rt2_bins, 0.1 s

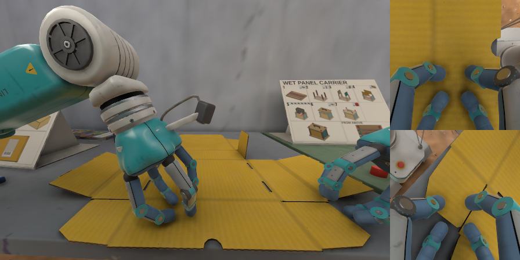R 332 -215 23, 2 64 -76, 100 -2 0, 32, tips 0 -23 123, 23 0 123, 0 22 123, -20 0 122. L 337 23 19, 1 -41 -91, -72 -64 28, 28, tips 0 23 123, 22 0 123, 0 -19 122, -19 0 122. Base. Head 0 12. Camera 171 0 162, 98 0 -21, 0 -100 0

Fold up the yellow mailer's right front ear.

0 127 131 129 128 128 128 190 128 128 128 128 128 128 128 128 128 128 128 128 128 128 127 128 128 128 171 128 128 128 128 128 128 128 127 128 127 128 128 128 128 128 128 128
